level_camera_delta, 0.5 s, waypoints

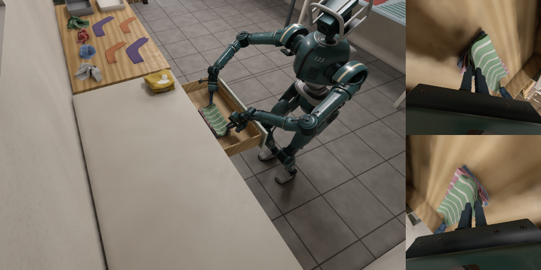R 67 1115 1213, -6 83 -55, 9 55 83, 9. L 173 1114 996, -47 83 30, -71 -56 43, 8. Base. Camera 1879, 1 77 64, 100 -1 0

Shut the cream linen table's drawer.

R500502503500500500509 L505501499500500500509 B500500500
